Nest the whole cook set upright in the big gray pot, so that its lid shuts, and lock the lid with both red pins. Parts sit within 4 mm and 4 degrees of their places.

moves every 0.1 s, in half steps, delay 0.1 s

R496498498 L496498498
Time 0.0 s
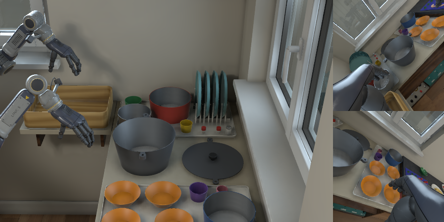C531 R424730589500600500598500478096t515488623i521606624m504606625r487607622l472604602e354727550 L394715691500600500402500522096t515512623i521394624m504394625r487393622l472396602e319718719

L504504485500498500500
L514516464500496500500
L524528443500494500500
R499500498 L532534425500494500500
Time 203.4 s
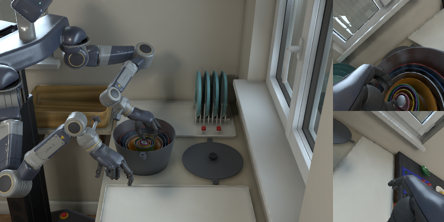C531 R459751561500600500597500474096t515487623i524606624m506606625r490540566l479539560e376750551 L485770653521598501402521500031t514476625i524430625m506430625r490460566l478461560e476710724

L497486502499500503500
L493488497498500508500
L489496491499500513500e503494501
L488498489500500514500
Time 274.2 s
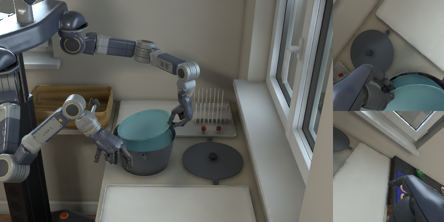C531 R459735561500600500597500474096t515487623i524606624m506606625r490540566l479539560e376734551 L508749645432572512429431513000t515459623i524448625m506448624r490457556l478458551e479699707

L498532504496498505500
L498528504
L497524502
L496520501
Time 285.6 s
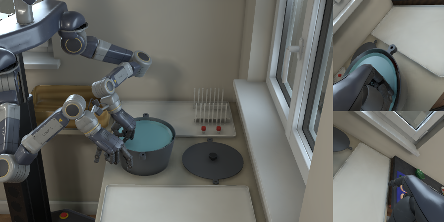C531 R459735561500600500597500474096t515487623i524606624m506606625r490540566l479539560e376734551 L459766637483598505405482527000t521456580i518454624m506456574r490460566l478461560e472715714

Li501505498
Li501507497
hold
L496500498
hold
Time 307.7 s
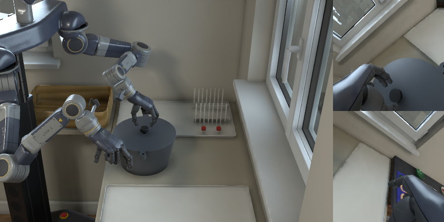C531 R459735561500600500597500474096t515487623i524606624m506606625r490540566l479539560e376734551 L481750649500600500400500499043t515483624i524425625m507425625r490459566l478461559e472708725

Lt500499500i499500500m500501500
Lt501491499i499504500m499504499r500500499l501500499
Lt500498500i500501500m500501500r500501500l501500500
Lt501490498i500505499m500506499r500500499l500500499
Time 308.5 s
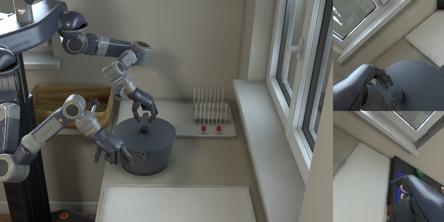C531 R459735562500600500597500474096t515487623i524606624m506606625r490540566l479539560e376734551 L481747649500600500400500499031t515476624i524430625m506430625r490460566l479461560e472707724

hold
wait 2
L520502515500498500500
L546506532499494498500e485490542
L569510548501492497500e479486555
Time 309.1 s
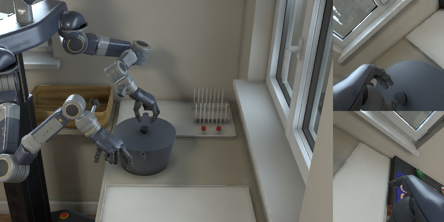C531 R459735561500600500597500474096t515487623i524606624m506606625r490540566l479539560e376734551 L486748652500600500400500496032t515477624i524430625m506430625r490460566l479461560e470707729

L580512557501492497500e473490557
L585514558501490497500e473494550
L585514558501490497500e475496541
L585520558501490497500e478498535
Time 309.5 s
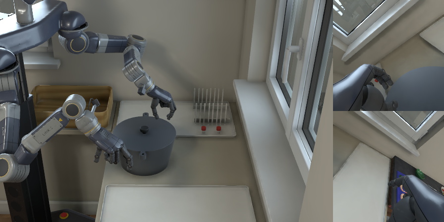C531 R459735562500600500597500474096t515487623i524606624m506606625r490540566l479539560e376734551 L504751665501600501401502490032t515477624i524430625m506430625r490460566l479461560e465705740

L585526558501490497500e482500524
L584530556499490496500e485504517
L583534555499490496500e490508510
L580540554501490497500e496510501
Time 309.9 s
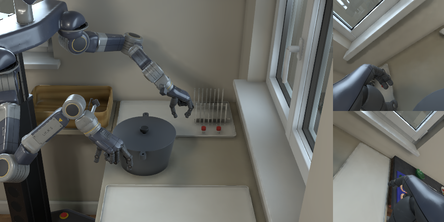C531 R459735562500600500597500474096t515487623i524606624m506606625r490540566l479539560e376734551 L521757676503600501401503483032t515477624i524430625m506430625r490460566l479461560e462705743

L579544553501490497500e500512493
L578544551499490496500e504512488
L578546551499490496500e509512482
L578546551501490497500e514514474
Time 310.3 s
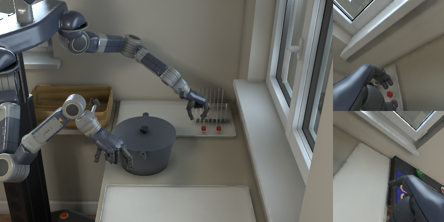C531 R459735562500600500597500474096t515487623i524606624m506606625r490540566l479539560e376734551 L542768689504600502403505475032t515477624i524430625m506430625r490460566l479461560e462708742

L577544549501490497500e517510469
L572542545499490496500
L566538540499492496500
L550530531501494497500
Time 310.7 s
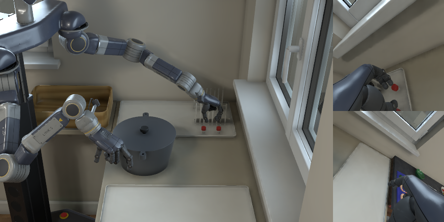C531 R459735562500600500597500474096t515487623i524606624m506606625r490540566l479539560e376734551 L558778700506600502405506468032t515477624i524430625m506430625r490460566l479461560e466710735

L536520521499494498500
L518510509
hold
hold
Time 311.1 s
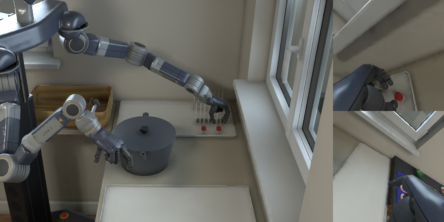C531 R459735562500600500597500474096t515487623i524606624m506606625r490540566l479539560e376734551 L564781703506600502406506466032t515477624i524430625m506430625r490460566l479461560e468711731

hold
hold
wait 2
L496498498
hold
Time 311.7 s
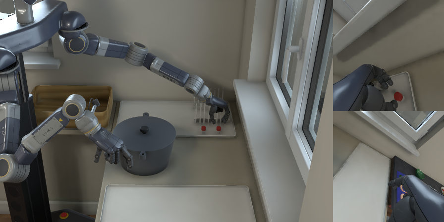C531 R459735562500600500597500474096t515487623i524606624m506606625r490540566l479539560e376734551 L563781703506600502406507466032t515477624i524430625m506430625r490460566l479461560e468711731

hold
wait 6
L498512501502500499500
L498526501
L498530501
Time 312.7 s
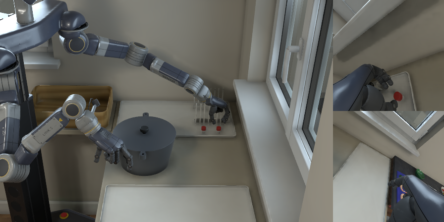C531 R459735562500600500597500474096t515487623i524606624m506606625r490540566l479539560e376734551 L563783703507600502406507466032t515477624i524430625m506430625r490460566l479461560e468712729

L498526501t500495500i500504500m500505500
L497524499
L497522499t500495500i500504500m500505500
Lt500496500i500504500m500505500
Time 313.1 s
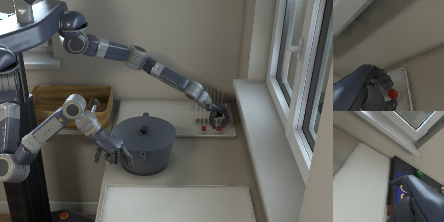C531 R459735562500600500597500474096t515487623i524606624m506606625r490540566l479539560e376734551 L563789703507600503406507466024t515473624i524433625m506434625r490460566l479461560e468715727

L497502499t500496500i500504500m500505500
L497498499t500496500i500505500m500506500e505494497
Lt500501500i500505500m500501500
Li500505500
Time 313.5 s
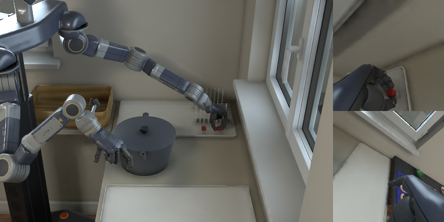C531 R459735562500600500597500474096t515487623i524606624m506606625r490540566l479539560e376734551 L564790703507600503406507466017t515470625i524438625m506438626r490460566l479461560e468714727

Lt500495498i499502499m500504498
Lt501485496i498505498m500509497r500500497l500500498
Lt502479493i498509496m499512495
Lt501482495i499508497m499510496r500500497l501500497
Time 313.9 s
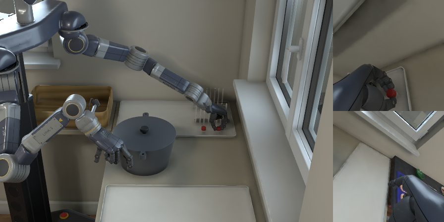C531 R459735562500600500597500474096t515487623i524606624m506606625r490540566l479539560e376734551 L564790703507600503406507466015t515469624i523439625m507439626r490460565l479461559e468714727

Lr500500497
Lr500500497l501499497
Lr500500497
hold
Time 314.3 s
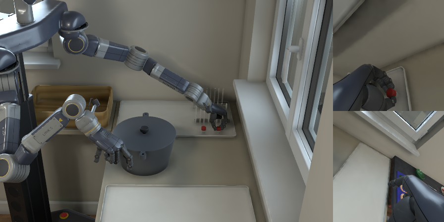C531 R459735562500600500597500474096t515487623i524606624m506606625r490540566l479539560e376734551 L564790703507600503406507466014t515468624i524440625m506439626r490460561l479460555e468714727

Lr500500497l500500498
hold
L497482499
L497460499r500499498l500499498
L478444496
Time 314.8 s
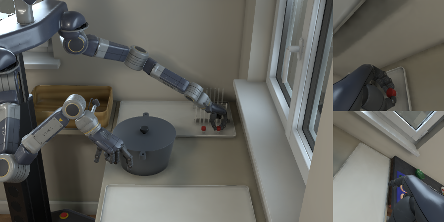C531 R459735562500600500597500474096t515487623i524606624m506606625r490540566l479539560e376734551 L564789703507600503406507466014t515468624i524440625m506439626r490460558l479460553e468714727

L447442490
L424442488t501481493i498509497m500511495r499499499l500499499e471484561
L412444485t501478492i498510497m500512494e467484559
L408446482t501476491i498511497m499513494r499498499e466490550
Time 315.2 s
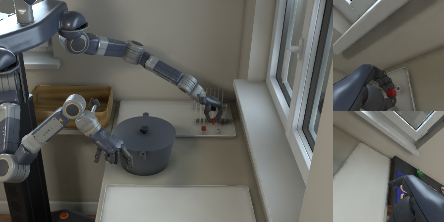C531 R459735562500600500597500474096t515487623i524606624m506606625r490540566l479539560e376734551 L552775701507600503406508466014t515468624i524440625m506440626r490458556l478458551e461710741

L408448482i498511496m499514494e469490543
L408448482e471488536
L408448482e475488531
L407450481e477488527
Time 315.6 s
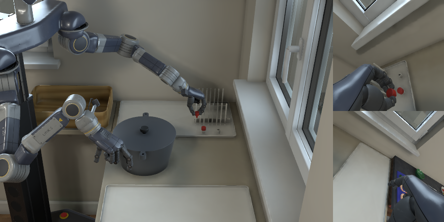C531 R459735562500600500597500474096t515487623i524606624m506606625r490540566l479539560e376734551 L532764697507600503406508466013t515468624i524440625m506440626r490457556l478458551e454708750

L404454480
L402462480
L399472479
L397480480e485504510
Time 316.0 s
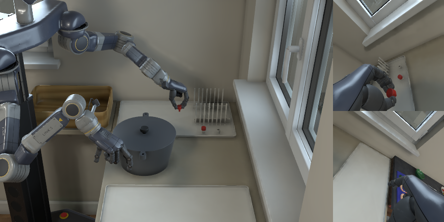C531 R459735562500600500597500474096t515487623i524606624m506606625r490540566l479539560e376734551 L515756693508600503406508466013t515468624i524440625m506440626r490457556l478458551e450707754

L396488481e489504505
L400496481e494512499
L410500481e498518494
L425500486e502516492
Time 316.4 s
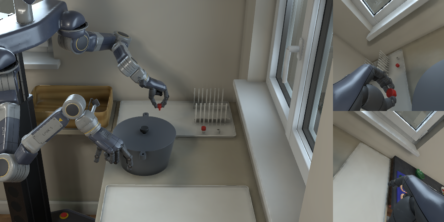C531 R459735562500600500597500474096t515487623i524606624m506606625r490540566l479539560e376734551 L490753689507600502406508466013t515468624i524440625m506440626r490457556l478458551e447710755

L442500489e505512489
L466500492i498509497
L486500497t500483494i499506498m500510495
hold
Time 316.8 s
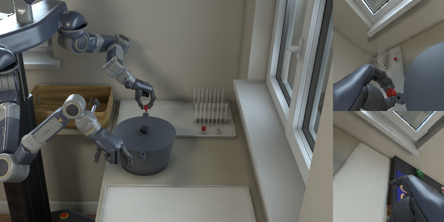C531 R459735562500600500597500474096t515487623i524606624m506606625r490540566l479539560e376734551 L480753686507600503406508466013t515468624i524440625m506440626r490457556l478458551e447712754

hold
hold
hold
hold
hold
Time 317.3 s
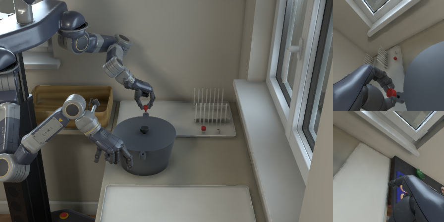C531 R459735562500600500597500474096t515487623i524606624m506606625r490540566l479539560e376734551 L480753687507600503406507466014t515468624i524440625m507440626r490457556l478458551e447712754

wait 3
L497500499
L497504499
L498508501498500501500
L499510503
L498510501
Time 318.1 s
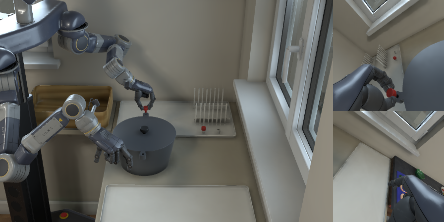C531 R459735562500600500597500474096t515487623i524606624m506606625r490540566l479539560e376734551 L480755687506600502406506466014t515468624i524440625m507440626r490457556l478458551e446712754

L498510501
L498510501
L498510501
L498510501
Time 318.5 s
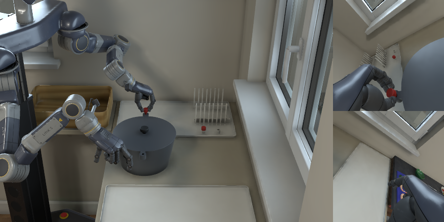C531 R459735562500600500597500474096t515487623i524606624m506606625r490540566l479539560e376734551 L480757687506600502406506466014t515468624i524440625m507440625r490457556l478458551e446713755

L498512501t501479493i499507498m499512495
L498514501t502477491i498508497m499513494
L500496500t502475491i498509497m499514494
hold
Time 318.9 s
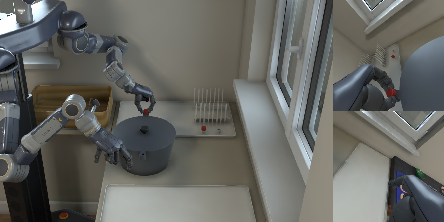C531 R459735562500600500597500474096t515487623i524606624m506606625r490540566l479539560e376734551 L480758687506600502406506466013t515468624i524440625m507440626r490457556l478458551e445713754

L498496501m499514493
hold
hold
hold
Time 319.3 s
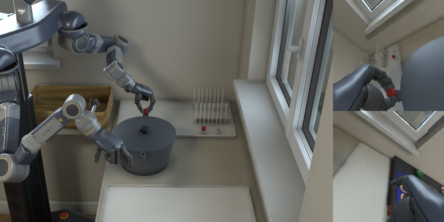C531 R459735562500600500597500474096t515487623i524606624m506606625r490540566l479539560e376734551 L480758687506600502406506466013t515468624i524440625m507440626r490457556l478458551e445713755

hold
L498502501
L498508501499500498500
L498514501
L498516501
L498518501
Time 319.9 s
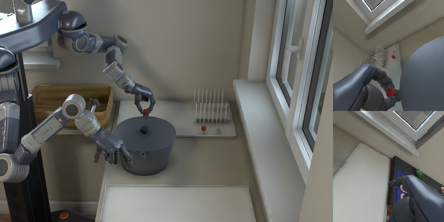C531 R459735562500600500597500474096t515487623i524606624m506606625r490540566l479539560e376734551 L480759687507600501406507466013t515468624i524440625m507440625r490457556l478458551e444714755

L498520501
L498520501
L499514503t503475490i498511496m498513494
L498504501
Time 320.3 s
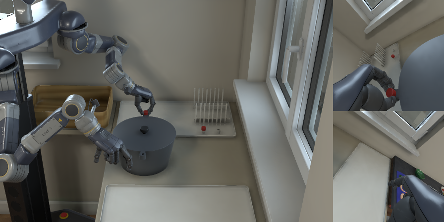C531 R459735561500600500597500474096t515487623i524606624m506606625r490540566l479539560e376734551 L480760687507600501406507466013t515468624i524440625m507440625r490457556l478458551e444714755

L498500501
L499496503
L499494503
hold
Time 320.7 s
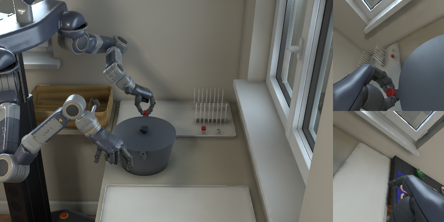C531 R459735562500600500597500474096t515487623i524606624m506606625r490540566l479539560e376734551 L480760687506600501406506466013t515468624i524440625m505440625r490457556l478458551e444714755

hold
hold
L498498501500500500500
hold
L498498501
hold
Lt502476491
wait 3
Lt501478492i498510496m500512495
Lt500490497i499505498m500506498
Lt500501500i500499500m500499500
Lt500502500i500498500m500498500
Lt500502500i500497500m500497500
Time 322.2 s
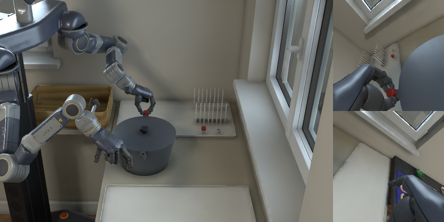C531 R459735562500600500597500474096t515487623i524606624m506606625r490540566l479539560e376734551 L480760687506600501406506466017t515470624i524438625m505438626r490457556l478458551e444714755

Lt500503500i500496500m500496500
L497500499t500507500i500493500m500493500r500501502l500501501
Li500494500r500502506l501502505
Lt500504500m501496500r500501505l500501504
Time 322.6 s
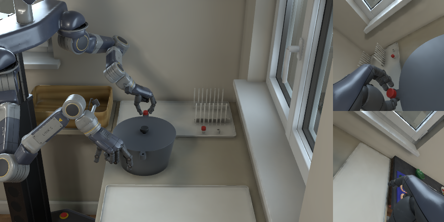C531 R459735562500600500597500474096t515487623i524606624m506606625r490540566l479539560e376734551 L480760687506600501406506466027t515475624i524433625m505432626r490458557l478459552e444714755

Lt500501500i500498500r500501503l501502504
Lr500500502l501502503
L498488501r500500502l501501504
L498472501r500500502
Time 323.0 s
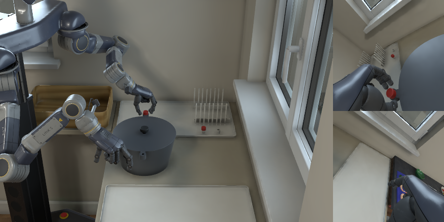C531 R459735562500600500597500474096t515487623i524606624m506606625r490540566l479539560e376734551 L480759687506600501406506466032t515477624i524430625m506430626r490459563l479461558e444714755

L497464502r500500502
L497462502r500500502
L498464501
L500468500
